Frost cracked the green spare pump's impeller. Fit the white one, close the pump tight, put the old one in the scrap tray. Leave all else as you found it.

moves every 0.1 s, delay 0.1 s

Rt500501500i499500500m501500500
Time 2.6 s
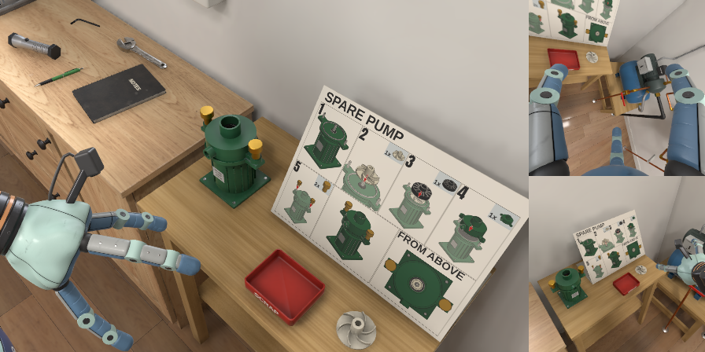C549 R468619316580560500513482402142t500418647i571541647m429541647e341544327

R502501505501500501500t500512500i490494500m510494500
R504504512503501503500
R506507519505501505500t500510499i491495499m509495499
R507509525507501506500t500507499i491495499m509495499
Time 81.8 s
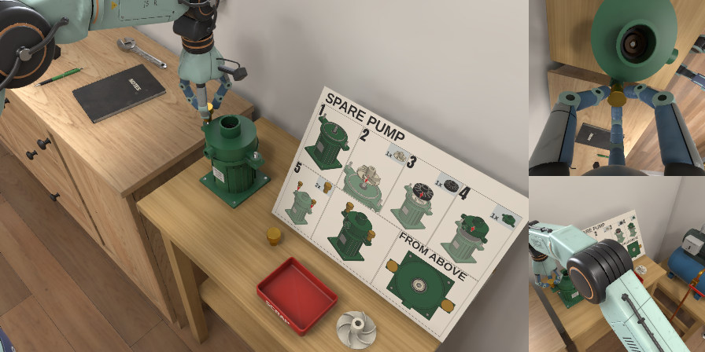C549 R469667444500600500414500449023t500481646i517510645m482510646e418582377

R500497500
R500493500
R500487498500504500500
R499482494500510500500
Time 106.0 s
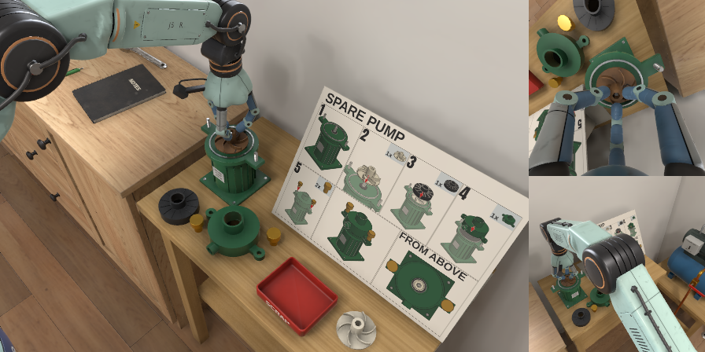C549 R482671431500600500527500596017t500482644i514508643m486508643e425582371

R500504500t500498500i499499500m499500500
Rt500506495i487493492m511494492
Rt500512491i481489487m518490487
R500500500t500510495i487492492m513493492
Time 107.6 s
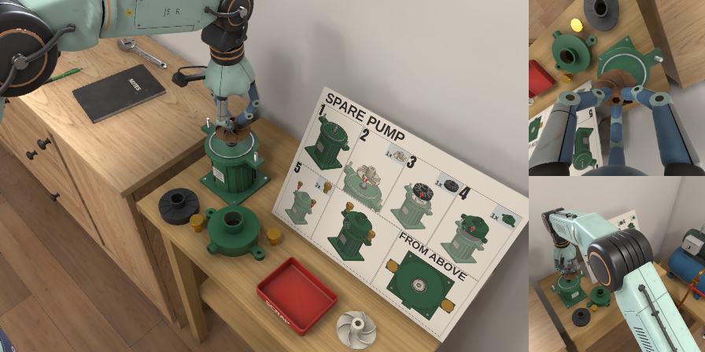C549 R485661425500600500531500595014t500483644i513507644m488506644e424578368

R523504448499508500500
R524513445499508500500
R524518446500508500500t500512494i484490490m516490490
R523524448500509500500t500514493i482488488m518489488
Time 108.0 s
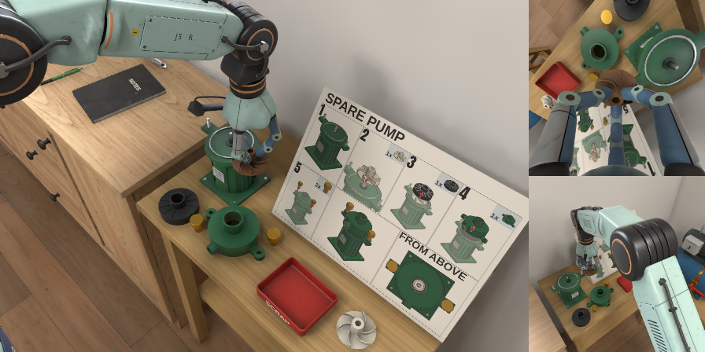C549 R494664403500600500542500591014t500483644i513507644m487506644e427572358

R522528449499509500500t500516491i480487485m520488485
R522530450499508500500i480487486m520488486
R522530450500508500500
R521530450500509500500i480488486
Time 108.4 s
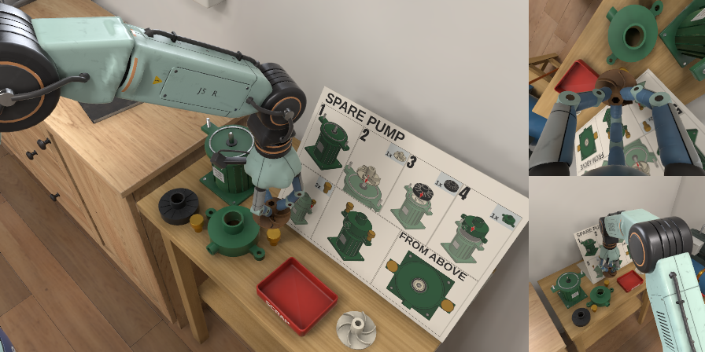C549 R504676381499600500553500585013t500483644i513506644m488506643e433574350

R521530452500508499500
R519530456499507499500
R515528463499506500500
R510521476500504500500
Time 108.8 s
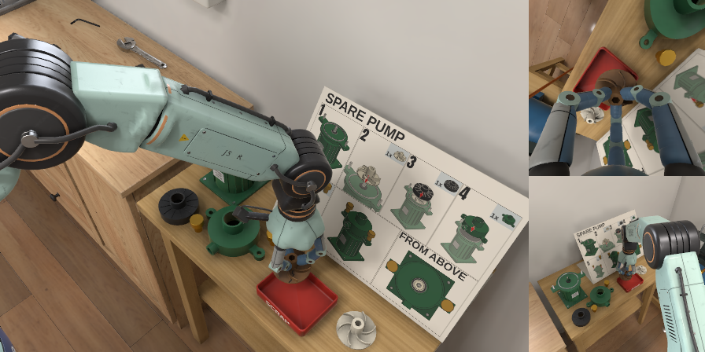C549 R513689360499600500563500578013t500483644i513507644m488506643e441580342

R505513488500502499500
R502507496
hold
hold
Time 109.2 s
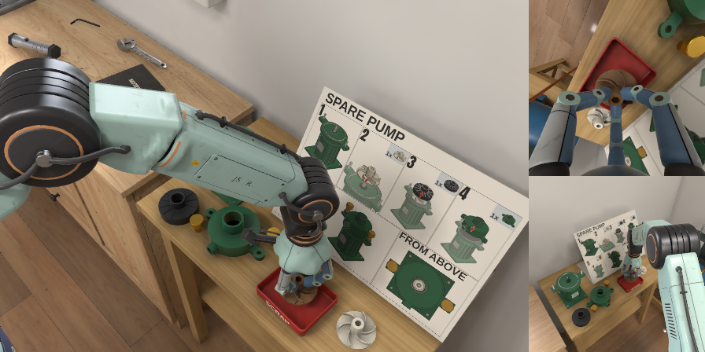C549 R515694356500600500565500576013t500483644i513507644m488506643e445584339

hold
R499503500
R499508500
R498514500
R498517499
